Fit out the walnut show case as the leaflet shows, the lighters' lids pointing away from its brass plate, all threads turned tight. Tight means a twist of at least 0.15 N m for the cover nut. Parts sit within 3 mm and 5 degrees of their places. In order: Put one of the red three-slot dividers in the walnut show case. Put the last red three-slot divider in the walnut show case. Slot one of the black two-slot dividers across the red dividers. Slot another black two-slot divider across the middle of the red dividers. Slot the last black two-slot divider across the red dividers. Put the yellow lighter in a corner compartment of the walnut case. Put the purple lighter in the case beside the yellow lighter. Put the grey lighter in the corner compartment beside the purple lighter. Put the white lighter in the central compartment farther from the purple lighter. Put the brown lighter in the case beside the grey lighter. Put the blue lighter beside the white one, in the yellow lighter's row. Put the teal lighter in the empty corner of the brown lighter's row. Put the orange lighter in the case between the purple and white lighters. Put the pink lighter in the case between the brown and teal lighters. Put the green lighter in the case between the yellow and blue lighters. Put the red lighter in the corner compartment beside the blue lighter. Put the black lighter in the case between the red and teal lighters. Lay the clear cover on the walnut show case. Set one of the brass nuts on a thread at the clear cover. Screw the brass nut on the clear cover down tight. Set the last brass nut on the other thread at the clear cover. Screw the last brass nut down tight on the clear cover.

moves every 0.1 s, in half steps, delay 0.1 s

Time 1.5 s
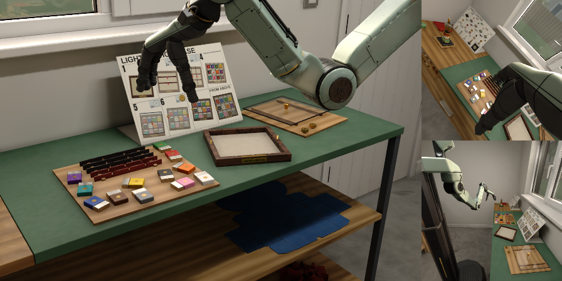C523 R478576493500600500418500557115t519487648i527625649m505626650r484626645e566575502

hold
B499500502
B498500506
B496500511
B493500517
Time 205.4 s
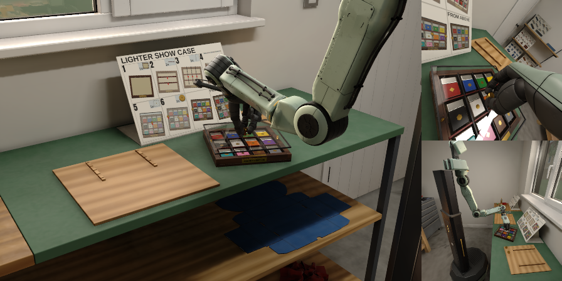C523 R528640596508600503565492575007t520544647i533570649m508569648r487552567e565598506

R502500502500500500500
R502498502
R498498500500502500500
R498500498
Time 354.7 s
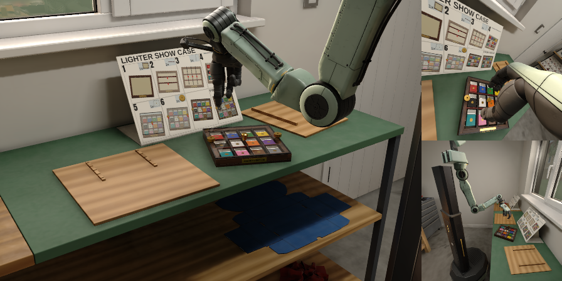C523 R510607583500600500517500599060t519517649i531595650m508596649r487549580e568585500

R502492498500490500500
hold
hold
hold
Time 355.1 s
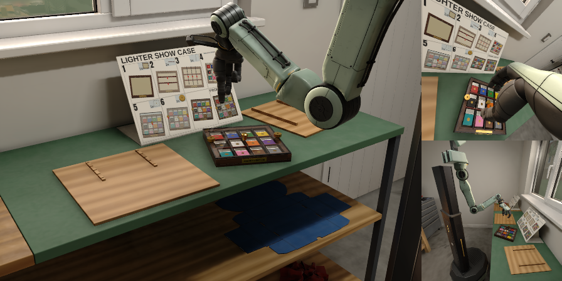C523 R511606583500600500512500599060t519517649i531595650m508596649r487549580e569585499

hold
hold
hold
hold
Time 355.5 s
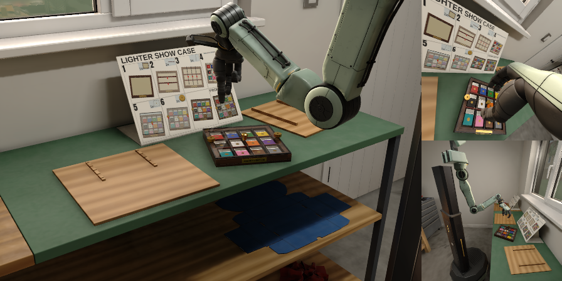C523 R511606583500600500512500599060t519517649i531595650m508596649r487549580e569585499

hold
hold
hold
hold
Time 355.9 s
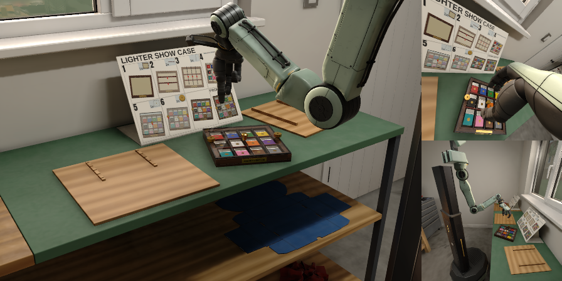C523 R511606583500600500512500599060t519517649i531595650m508596649r487549580e569585499

done
